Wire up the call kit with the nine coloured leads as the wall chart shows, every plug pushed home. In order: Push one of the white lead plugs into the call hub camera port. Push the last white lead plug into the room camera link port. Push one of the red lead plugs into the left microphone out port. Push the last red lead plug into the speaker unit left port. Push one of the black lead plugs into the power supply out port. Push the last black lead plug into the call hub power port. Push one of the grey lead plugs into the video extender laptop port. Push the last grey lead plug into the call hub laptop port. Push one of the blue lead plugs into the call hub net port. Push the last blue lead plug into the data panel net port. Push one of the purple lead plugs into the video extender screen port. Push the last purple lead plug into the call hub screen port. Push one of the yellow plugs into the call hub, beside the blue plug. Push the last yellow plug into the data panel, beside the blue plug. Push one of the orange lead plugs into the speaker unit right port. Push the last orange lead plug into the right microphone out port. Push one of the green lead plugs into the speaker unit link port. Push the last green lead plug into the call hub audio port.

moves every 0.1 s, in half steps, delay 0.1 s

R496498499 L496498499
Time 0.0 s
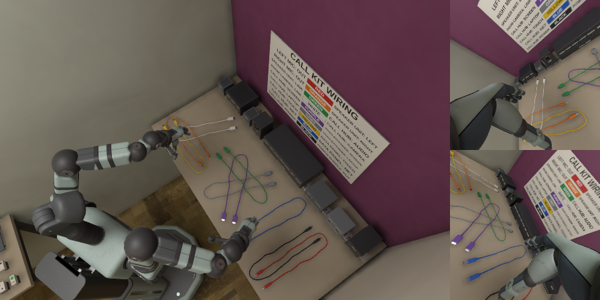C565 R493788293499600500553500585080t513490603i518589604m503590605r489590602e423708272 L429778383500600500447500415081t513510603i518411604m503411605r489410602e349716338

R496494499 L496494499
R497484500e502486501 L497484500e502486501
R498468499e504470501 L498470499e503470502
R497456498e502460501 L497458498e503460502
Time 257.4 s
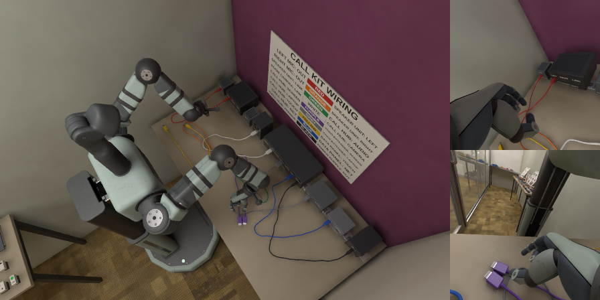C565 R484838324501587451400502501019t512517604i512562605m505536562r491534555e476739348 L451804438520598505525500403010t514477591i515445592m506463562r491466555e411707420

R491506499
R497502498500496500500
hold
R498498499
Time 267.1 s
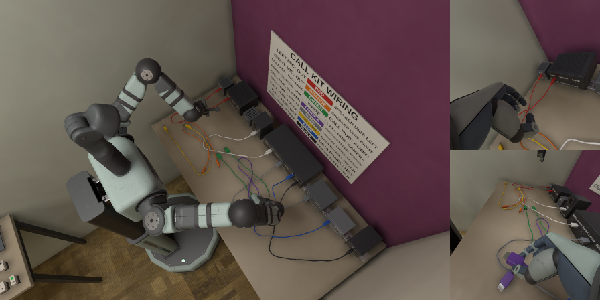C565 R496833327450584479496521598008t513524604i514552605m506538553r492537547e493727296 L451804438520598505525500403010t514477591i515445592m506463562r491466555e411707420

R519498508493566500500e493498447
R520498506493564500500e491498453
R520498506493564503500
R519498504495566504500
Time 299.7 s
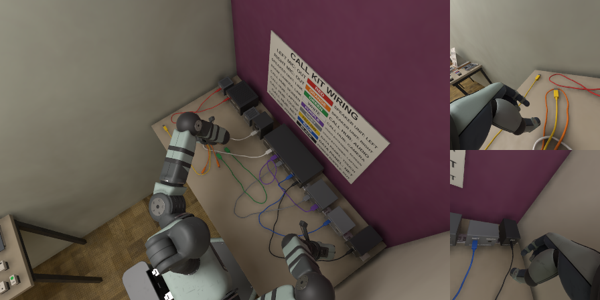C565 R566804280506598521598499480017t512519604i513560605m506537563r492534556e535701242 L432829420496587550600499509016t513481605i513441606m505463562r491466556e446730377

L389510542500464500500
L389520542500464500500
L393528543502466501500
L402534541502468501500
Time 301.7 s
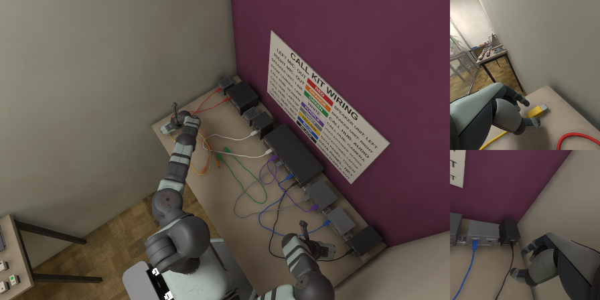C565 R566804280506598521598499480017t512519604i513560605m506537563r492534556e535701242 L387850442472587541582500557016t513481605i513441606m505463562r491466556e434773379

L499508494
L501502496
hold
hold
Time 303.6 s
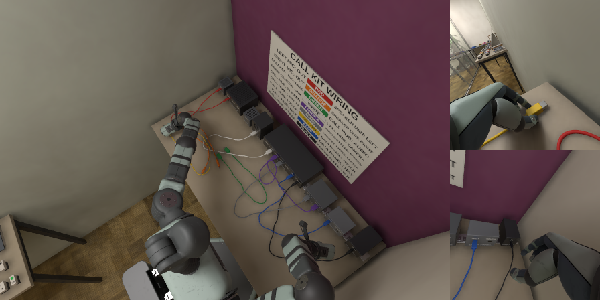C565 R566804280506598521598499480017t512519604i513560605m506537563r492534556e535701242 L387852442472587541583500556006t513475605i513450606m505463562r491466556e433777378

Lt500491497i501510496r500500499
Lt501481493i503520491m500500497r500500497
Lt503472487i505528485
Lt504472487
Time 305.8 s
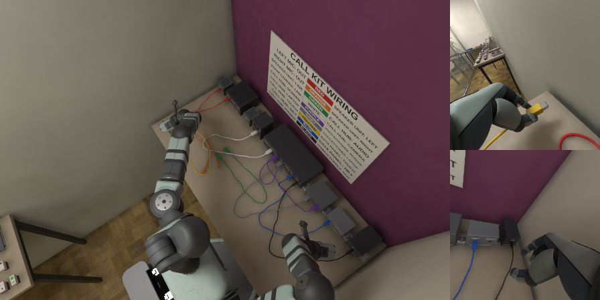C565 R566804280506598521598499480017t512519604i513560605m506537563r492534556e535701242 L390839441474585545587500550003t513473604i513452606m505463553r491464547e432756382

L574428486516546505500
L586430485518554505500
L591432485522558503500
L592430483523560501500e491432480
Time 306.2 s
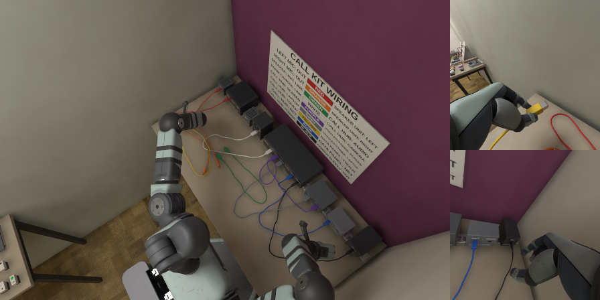C565 R566804280506598521598499480017t512519604i513560605m506537563r492534556e535701242 L406823439489578561598500518003t513473604i513452606m505463553r491464547e428734381

L592426483524562499500
L592422486524562496500
L591422488522560493500
L590422490520560491500
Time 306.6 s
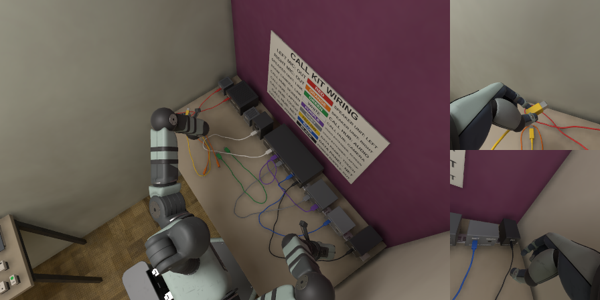C565 R566804280506598521598499480017t512519604i513560605m506537563r492534556e535701242 L428807437521566572596500472003t513473604i513452606m505463553r491464547e426718375

L588424490519560489500
L583428490516558487500
L578432491514554485500
L576434492513550484500
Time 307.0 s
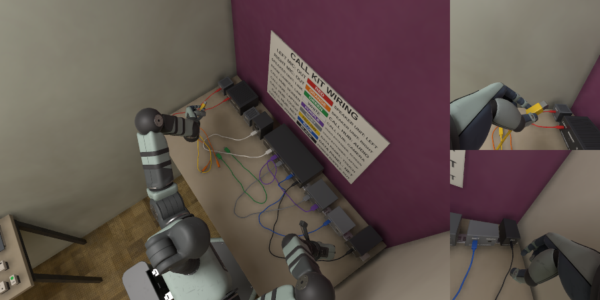C565 R566804280506598521598499480017t512519604i513560605m506537563r492534556e535701242 L448790435556553563575499434003t513473604i513452606m505463553r491464547e417705366

L580430495511554483500e487482480
L586426496512558482500e515486491
L593420496511562479500e548492500
L596420496508564477500e564502511
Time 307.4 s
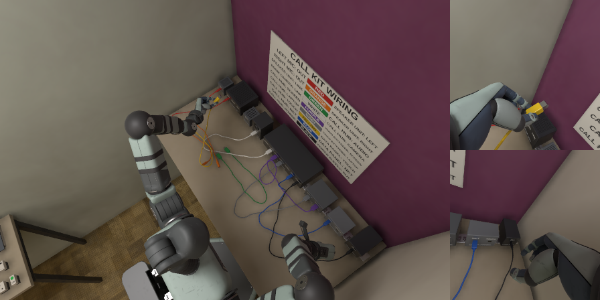C565 R566804280506598521598499480017t512519604i513560605m506537563r492534556e535701242 L466775433583539540544499410003t514473604i513452606m505463553r491464547e415699361

L599420495505564477500e555514519
L600422493503564478500e524530530
L596422491499564476500e502542537
L592420491496562476500
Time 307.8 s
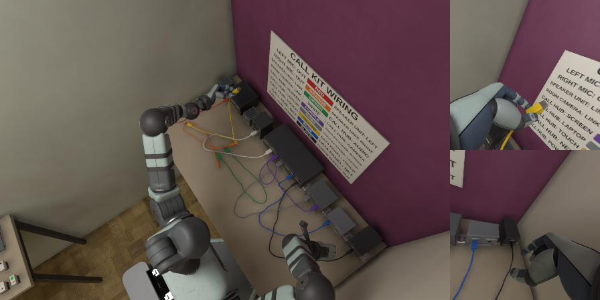C565 R566804280505598521598499480017t512519604i513560605m506537563r492534556e535701242 L488757431597523499499500400003t514473604i513452606m505463553r491464547e425701364

L575414484494556477500
L555406474493546478500
L531394463490538479500
L510386452490530479500
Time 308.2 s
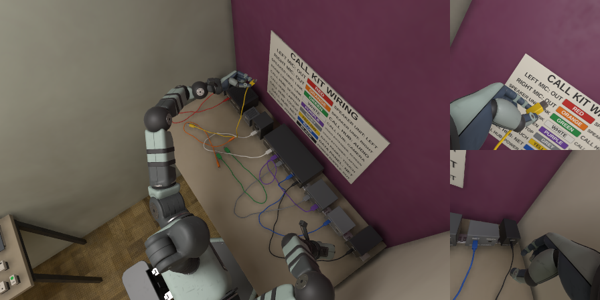C565 R566804280506598521598499480017t512519604i513560605m506537563r492534556e535701242 L504738427591505459459500409003t514473604i513452606m505463553r491464547e424710371

L496384447489524481500
L492382447487522480500
L493384448486522481500
L495386449486522481500
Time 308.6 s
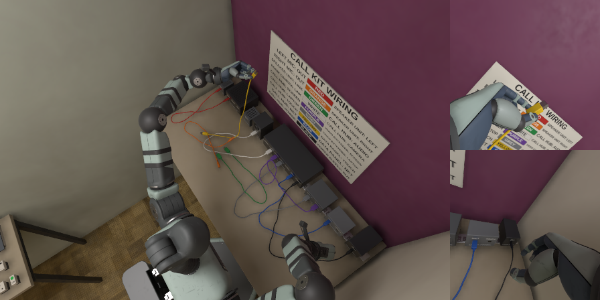C565 R566804280506598521598499480017t512519604i513560605m506537563r492534556e535700242 L505713416580488442441500419003t514473604i513452606m505463553r491464547e420708369

L495386449486522481500
L493386448485522483500t502473488m500499499
L493386445484522485500
L491384444482522484500
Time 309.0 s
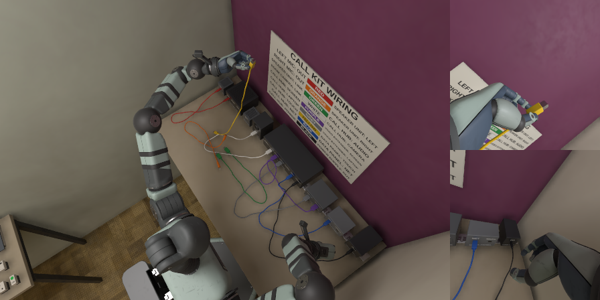C565 R566804280506598521598499480017t512519604i513560605m506537563r492534556e535701242 L503687406567471432429500430003t514473604i513452606m505463553r491464547e417705367

L493386445482522484500
L494386446483520486500
L493390448482520488500
L494396451482520488500
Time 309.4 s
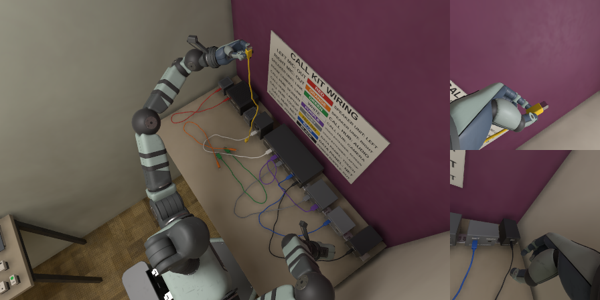C565 R566804280506598521598499480017t512519604i513560605m506537563r492534556e535701242 L501662394551454427418500443003t513473604i513452606m505462552r491464547e418703365

L494416458485516490500
L495444471492510495500
L496470483495506497500
hold
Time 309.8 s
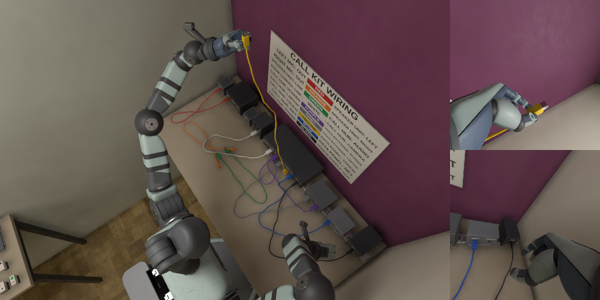C565 R566804280506598521598499480017t512519604i513560605m506537563r492534556e535701242 L500643386539444427412500453003t513473604i513452606m505462552r491464547e421701364

hold
hold
hold
hold
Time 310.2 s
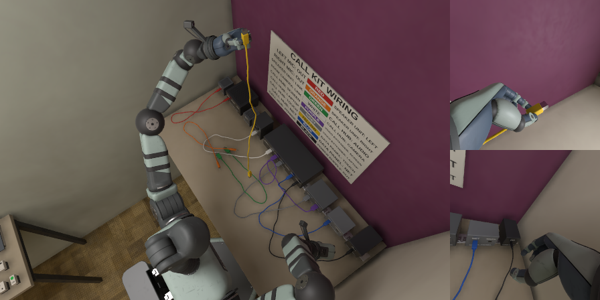C565 R566804280506598521598499480017t512519604i513560605m506537563r492534556e535701242 L499642386538443427411499454003t513473604i513452606m505462552r491464547e421701364

L498498492
L499500490
L500500493
hold
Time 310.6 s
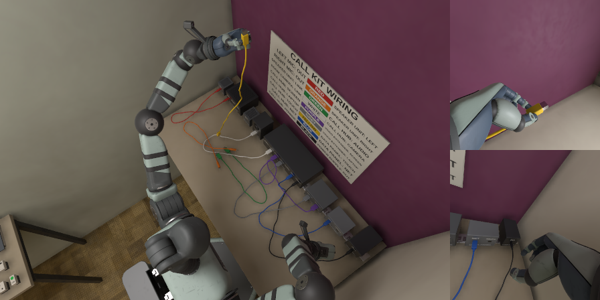C565 R566804280506598521598499480017t512519604i513560605m506537563r492534556e535701242 L499643386538443427411500454003t513473604i513452606m505462552r491464547e421701363

hold
hold
hold
hold
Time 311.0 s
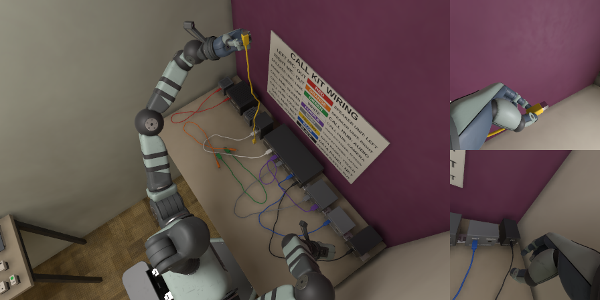C565 R566804280506598521598499480017t512519604i513560605m506537563r492534556e535701242 L500643386538443427411499454003t513473604i513452606m505462552r491464547e421701363

hold
hold
hold
hold
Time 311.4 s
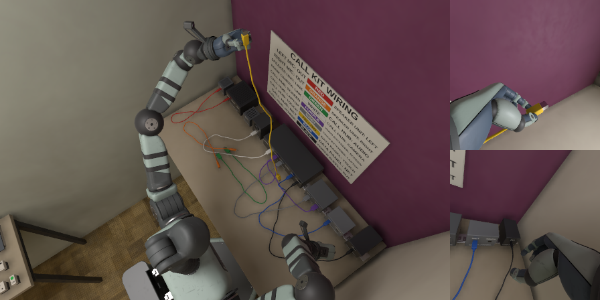C565 R566804280506598521598499480017t512519604i513560605m506537563r492534556e535701242 L500643386538443427411499454003t513473604i513452606m505462552r491464547e421701363

hold
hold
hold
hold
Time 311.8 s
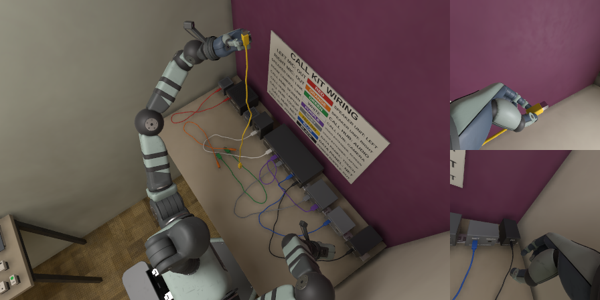C565 R566804280506598521598499480017t512519604i513560605m506537563r492534556e535701242 L500643386538443427411499454003t513473604i513452606m505462552r491464547e421701363

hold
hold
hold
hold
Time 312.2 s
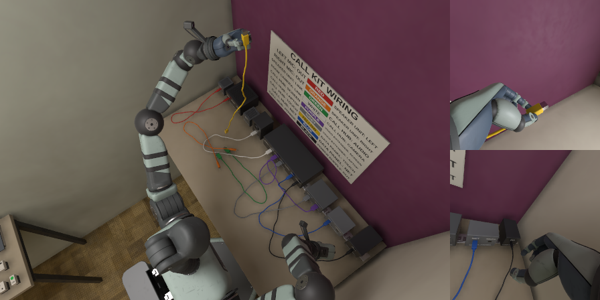C565 R566804280506598521598499480017t512519604i513560605m506537563r492534556e535701242 L500643386538443427411499454003t513473604i513452606m505462552r491464547e421701363

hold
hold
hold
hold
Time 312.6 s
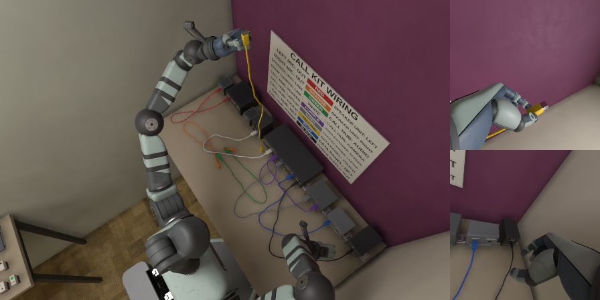C565 R566804280506598521598499480017t512519604i513560605m506537563r492534556e535701242 L500643386538443427411499454003t513473604i513452606m505462552r491464547e421701363

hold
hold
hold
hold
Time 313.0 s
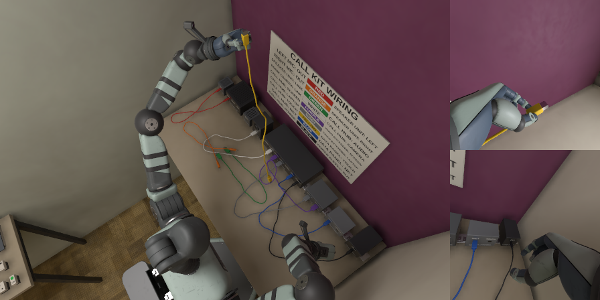C565 R566804280506598521598499480017t512519604i513560605m506537563r492534556e535701242 L500643386538443427411499454003t513473604i513452606m505462552r491464547e421701363

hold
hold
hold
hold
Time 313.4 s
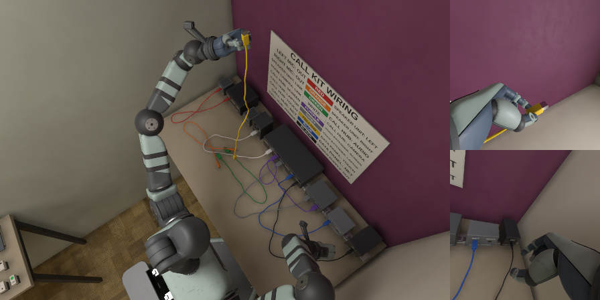C565 R566804280506598521598499480017t512519604i513560605m506537563r492534556e535701242 L500643386538443427411499454003t513473604i513452606m505462552r491464547e421701363

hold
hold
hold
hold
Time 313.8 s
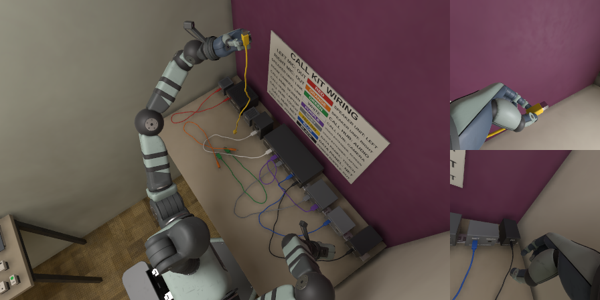C565 R566804280506598521598499480017t512519604i513560605m506537563r492534556e535701242 L500643386538443427411499454003t513473604i513452606m505462552r491464547e421701363

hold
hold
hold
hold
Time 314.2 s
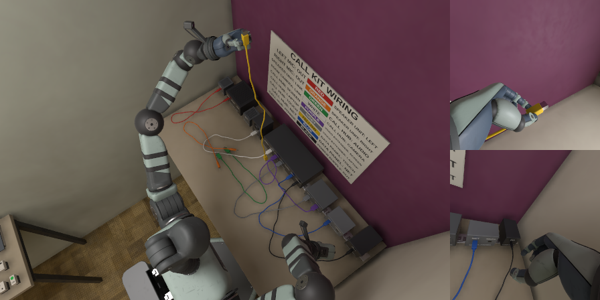C565 R566804280506598521598499480017t512519604i513560605m506537563r492534556e535701242 L500643386538443427411499454003t513473604i513452606m505462552r491464547e421701363

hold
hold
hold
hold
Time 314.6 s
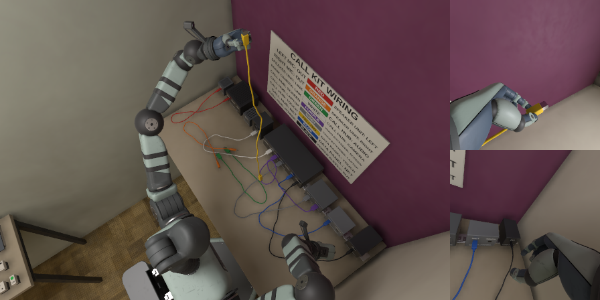C565 R566804280506598521598499480017t512519604i513560605m506537563r492534556e535701242 L500643386538443427411499454003t513473604i513452606m505462552r491464547e421701363

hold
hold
Li506529484
hold
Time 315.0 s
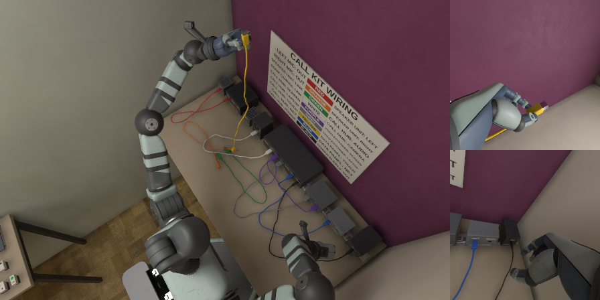C565 R566804280506598521598499480017t512519604i513560605m506537563r492534556e535701242 L500643386538443427411499454003t513473604i513452606m505462552r491464547e421701363

hold
hold
R497504493 L508500481
R492510490 L519504467501504498500
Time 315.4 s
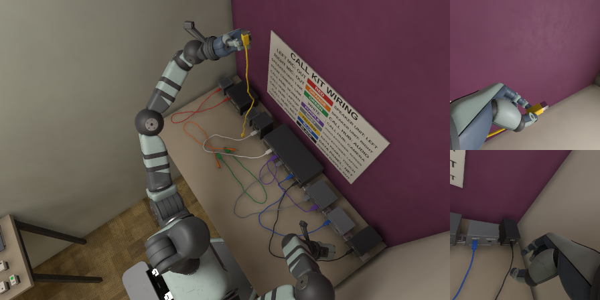C565 R566804280506598521598499480017t512519604i513560605m506537563r492534556e535701242 L500643386538443427411499454003t513473604i513452606m505462552r491464547e421701363

R488520482500502500500 L535506446501508498500
R484526477 L550510430500510500500
R482530476500504500500 L558510421500512500500
R480532473499504502500 L559512417500514500500
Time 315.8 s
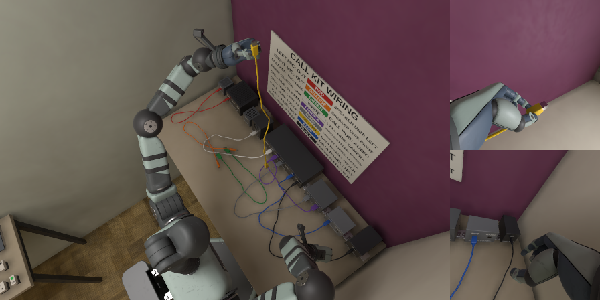C565 R563808277506598521598499479017t512519604i513560605m506537563r492534556e536702244 L507644376534443426409500458003t513473604i513452606m505462552r491464547e421697360

R479534474 L561514418500514500500
R478534476500502500500 L560512419500512500500
R480530475500504500500 L558512418500512500500e549484477
R482528476499504502500 L560512415500514500500
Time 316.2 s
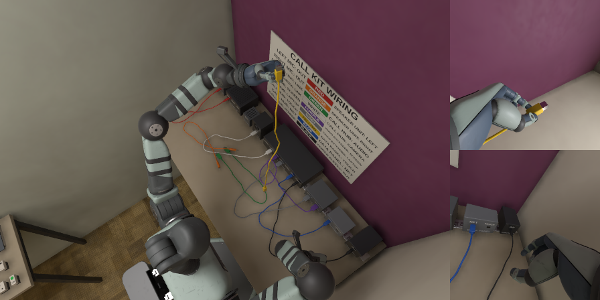C565 R559815272506598520597499477017t512519604i513560605m506537563r492534556e537707249 L520647359526442423405500468003t513473604i513452606m505462552r491464547e428693356

R486522481 L560514415500514500500
R492514487 L561512418500512500500
R494506494 L561512418500512500500
L559512417500514500500
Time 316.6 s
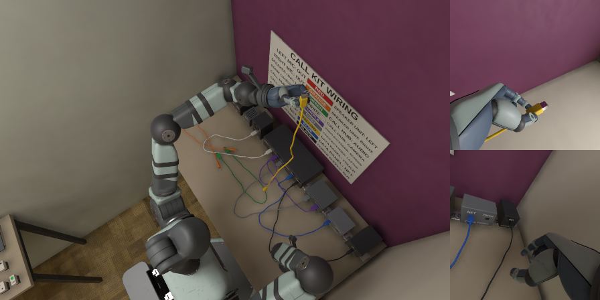C565 R556820269505598520597500476017t512519604i513560605m506537563r492534556e538711253 L533651341518442421403500477003t513473604i513452606m505462552r491464547e439691351

R497500498 L559514417500514500500
L557516420500510500500
L547526431503500499500
L533540445504488501500
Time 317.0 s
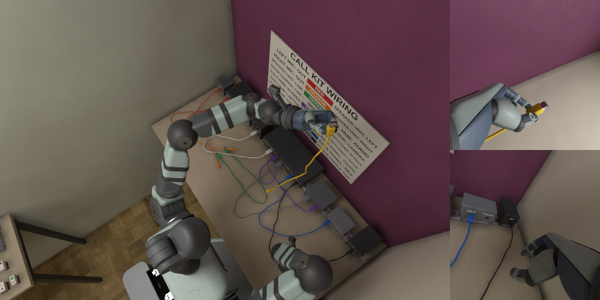C565 R556820268505598520597500475017t512519604i513560605m506537563r492534556e538712253 L547654324511442419401500487003t513473604i513452606m505462552r491464547e452692346

L516556465506472502500
L501566484509460501500e468464458
L493558493509460504500
L493544496508468503500
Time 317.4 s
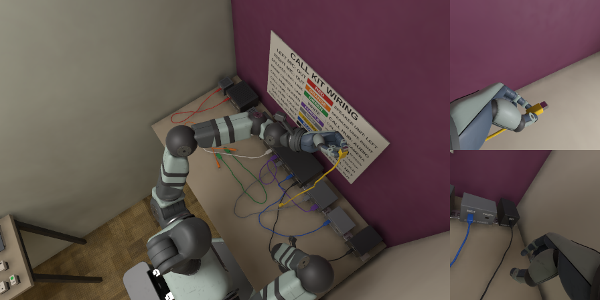C565 R556820268505598520597500476017t512519604i513560605m506537563r492534556e538711253 L552666316526446420405500469003t513473604i513452606m505462552r491464547e450686338

L497532498506478502500
L500524500503484502500
L498520499501486503500
L495518497502486501500
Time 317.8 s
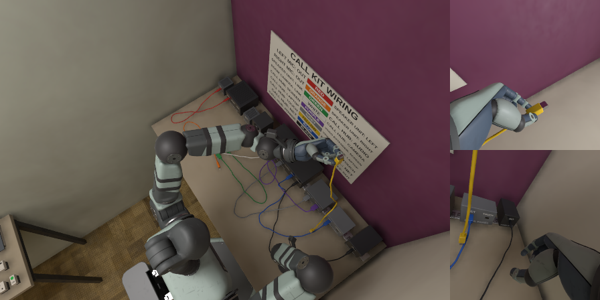C565 R556820268505598520597500476017t512519604i513560605m506537563r492534556e538712253 L552674316542450424413500451003t513473604i513452606m505462552r491464547e445683332

L493516496503486502500
L495518497503486502500
L497520498502486501500
L497520498503486502500e496500499
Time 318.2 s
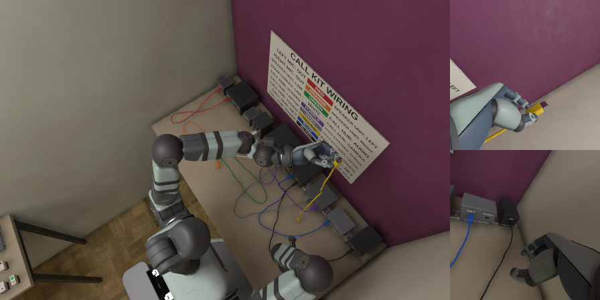C565 R556820268505598520597500475017t512519604i513560605m506537563r492534556e538712253 L552679316551452428418500442003t513473604i513452606m505462552r491464547e443681329

L495524497507488504500e491502511
L489532498509488508500e486504517
L482556495520490518500e476506530
L475578491532492528500e466508542
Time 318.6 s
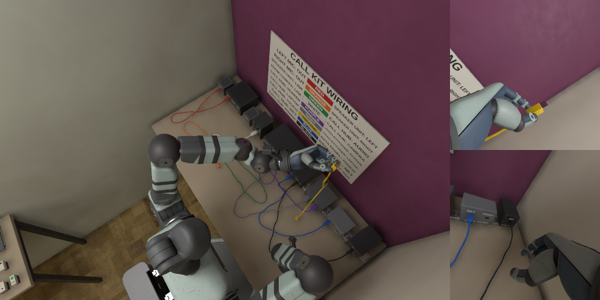C565 R556820268505598520597500476017t512519604i513560605m506537563r492534556e538712253 L552685316559457432424500435003t513473604i513452606m505462552r491464547e441681330

L470596488540496538500e458512549
L467608485544498543500e458516547
L466614483546498547500e466516538
L469614482546498547500e480512527
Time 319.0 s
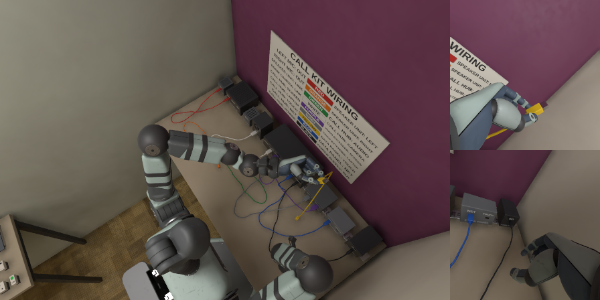C565 R556820268505598520597500476017t512519604i513560605m506537563r492534556e538712253 L546706313568494427427500431003t513473604i513452606m505462552r491464547e432683339

L469612482549498546500t504473489e497508519
L470614480549498546500e515506510
L471614481546498547500e534502498
L471616481546498547500e554500490
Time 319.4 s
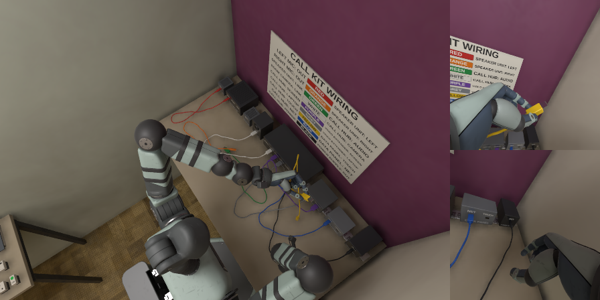C565 R556820268505598520597500475017t512519604i513560605m506537563r492534556e538712253 L539733310563542435428500430004t513473605i513452606m505462552r491464547e430685344

L473614487545494544500e574502481
L474612495540488541500e588506474
L476610515529476533500e590506456
L480604537517462521500e589506441
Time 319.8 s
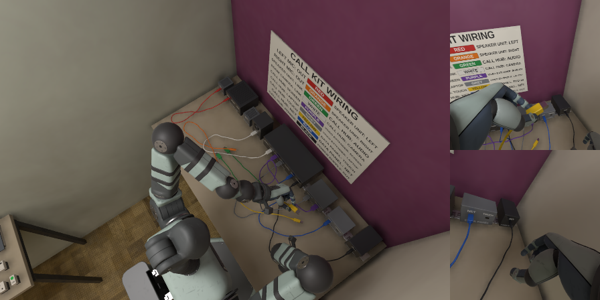C565 R556820268505598520597500475017t512519604i513560605m506537563r492534556e538712253 L533760309545578457432500427004t513473605i513452606m505462552r491464547e444686340

L482602557508450510500
L483600570503444502500
L486598577502440501500
L489596576500440500500
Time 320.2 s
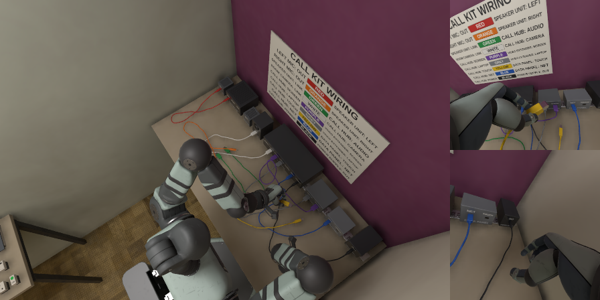C565 R556820268505598520597500475017t512519604i513560605m506537563r492534556e538712253 L529783321547586479460500408004t513473605i513452606m505462552r491464547e464689328

L487598575500440500500
L485598574500440500500t504472487e584590492
L485598574502440501500e575606525
L486598577502440501500e561612535
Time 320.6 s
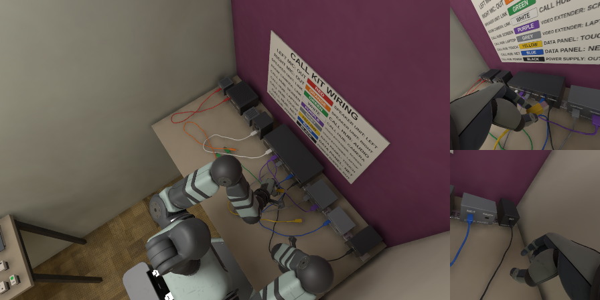C565 R556820268505598520597500475017t512519604i513560605m506537563r492534556e538712253 L528805338551586502504499400004t513473605i513452606m505462552r491464547e484705322

L487598575500440500500
L489596572500444500500
L494588561502454501500
L502576549502466501500
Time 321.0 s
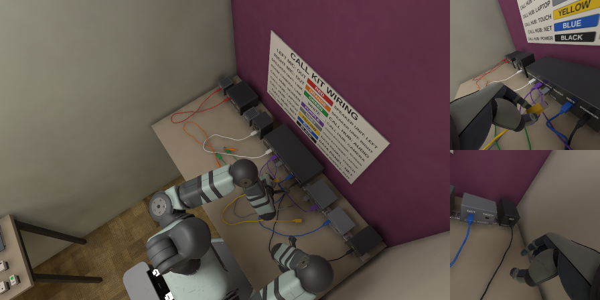C565 R556820268505598520597500476017t512519604i513560605m506537563r492534556e538712253 L525827355545586524547500412003t513473605i513452606m505462552r491464547e495728328

L506560530500482500500
L508544517500494500500
L507526507
L503514502
